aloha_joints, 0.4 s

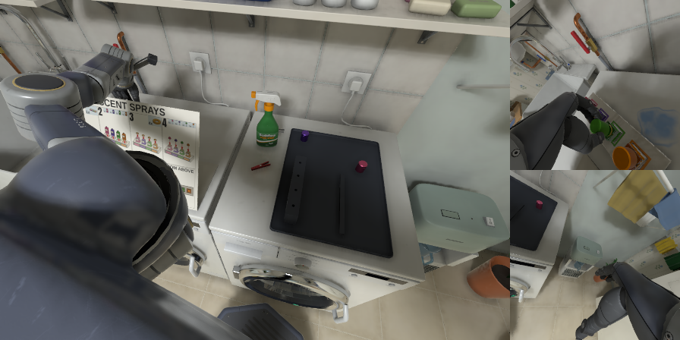R joints 95 49 -58 131 62 -101 11, 344 -341 204, 0 0 -100, 100 0 0, 96, tips 15 -12 123, 21 106 124, 4 106 125, -13 107 122, -28 104 102. L joints 80 90 -110 34 81 -50 45, 356 826 125, 0 0 -100, -15 -99 0, 19, tips 14 -29 124, 24 -62 125, 6 -63 125, -11 -43 56, -22 -42 50. Torso joints 619. Base. Head 39 52. Camera 91 49 624, 48 39 -79, 63 -78 0
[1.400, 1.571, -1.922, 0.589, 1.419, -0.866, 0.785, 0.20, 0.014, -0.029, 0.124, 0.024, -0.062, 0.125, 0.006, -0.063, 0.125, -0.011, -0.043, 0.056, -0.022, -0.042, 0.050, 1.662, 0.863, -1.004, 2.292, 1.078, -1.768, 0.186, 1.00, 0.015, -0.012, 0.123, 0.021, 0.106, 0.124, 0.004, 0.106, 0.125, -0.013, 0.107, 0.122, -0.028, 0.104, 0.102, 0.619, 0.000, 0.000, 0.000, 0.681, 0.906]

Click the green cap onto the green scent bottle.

[1.393, 1.542, -1.923, 0.570, 1.406, -0.846, 0.787, 0.04, 0.019, -0.063, 0.110, 0.021, -0.044, 0.118, 0.005, -0.045, 0.116, -0.011, -0.043, 0.056, -0.021, -0.042, 0.051, 1.660, 0.864, -1.004, 2.293, 1.077, -1.768, 0.188, 1.00, 0.015, -0.012, 0.123, 0.021, 0.106, 0.124, 0.004, 0.106, 0.125, -0.013, 0.107, 0.122, -0.028, 0.104, 0.102, 0.619, 0.000, 0.000, 0.000, 0.681, 0.906]
